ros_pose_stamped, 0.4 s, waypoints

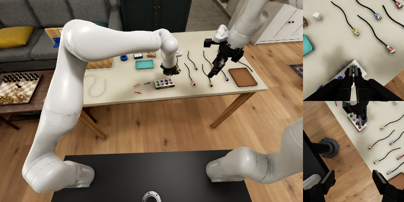R 451 -300 277, 10 13 -99, 87 -49 2, 85. L 609 -146 100, 36 -21 -91, -52 -86 0, 4. Camera 14 -2 693, 54 -2 -84, -3 -100 0
right_pose: {position: {x: 0.4511, y: -0.2997, z: 0.2770}, orientation: {x: -0.861, y: -0.502, z: -0.075, w: 0.031}}
right_gripper: {position: 0.0853}
left_pose: {position: {x: 0.6087, y: -0.1464, z: 0.1004}, orientation: {x: 0.941, y: -0.262, z: 0.206, w: 0.057}}
left_gripper: {position: 0.0036}

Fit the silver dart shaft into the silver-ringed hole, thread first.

right_pose: {position: {x: 0.4511, y: -0.3000, z: 0.2770}, orientation: {x: -0.861, y: -0.502, z: -0.075, w: 0.031}}
left_pose: {position: {x: 0.6104, y: -0.1479, z: 0.0841}, orientation: {x: 0.940, y: -0.262, z: 0.210, w: 0.059}}
left_gripper: {position: 0.0000}
